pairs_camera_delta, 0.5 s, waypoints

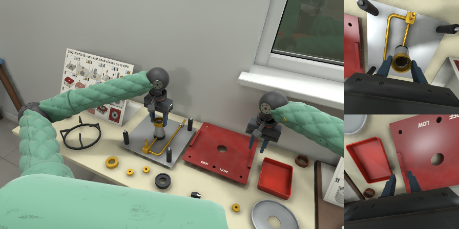R 327 127 851, -2 77 63, -89 -30 34, 32. L -57 30 948, -2 77 63, -89 -30 35, 49. Base. Camera 731, 2 -78 -63

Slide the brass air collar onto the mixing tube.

R: position x=+0 y=+0 z=+0 | L: position x=+0 y=+4 z=+4 rotation rx=-0.5 ry=-0.1 rz=+0.2 grip=-4 | base forward=+0 left=+0 turn_left=+0.0
